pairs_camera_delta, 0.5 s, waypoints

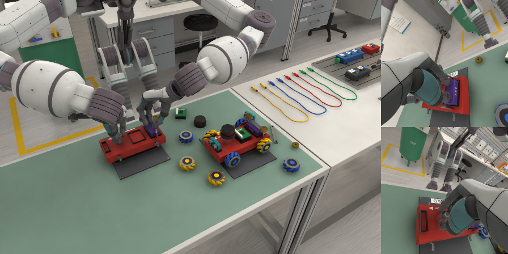R -252 31 1040, -1 74 67, 0 -67 74, 15, tips 21 40 153, 34 75 154, 9 76 154. L -139 -17 1081, -25 84 49, 83 44 -34, 13, tips 21 -42 154, 34 -75 154, 9 -75 155. Base. Camera 780, -1 -77 -64

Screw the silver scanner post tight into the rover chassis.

R: position x=+0 y=-1 z=+1 rotation rx=+0.5 ry=+46.2 rz=+38.0 grip=-15 thumb thumb_x=+4 thumb_y=+30 thumb_z=-12 index index_x=-3 index_y=-14 index_z=-6 middle middle_x=-1 middle_y=-12 middle_z=-5 | L: position x=+0 y=+10 z=+8 rotation rx=+0.9 ry=-0.3 rz=+0.4 grip=+11 thumb thumb_x=+6 thumb_y=+11 thumb_z=+2 index index_x=+0 index_y=+0 index_z=+0 middle middle_x=+0 middle_y=+0 middle_z=+0 | base forward=+0 left=+0 turn_left=+0.0
